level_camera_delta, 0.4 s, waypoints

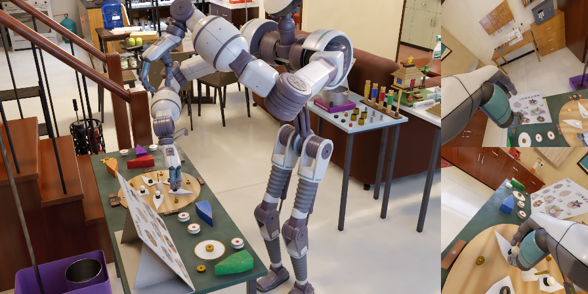R -230 967 1662, -2 100 -1, 22 0 -98, 23, tips 21 36 153, 29 80 155, 6 80 155. L -227 448 1441, 0 100 0, 77 -1 64, 50, tips 22 -23 153, 30 -93 155, 6 -93 154. Camera 1819, -1 43 90, 100 3 0

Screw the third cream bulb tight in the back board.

R497499500501433499501t500501500i500500500m500499500 L500500500500500500501t500501501i500499499m500500501
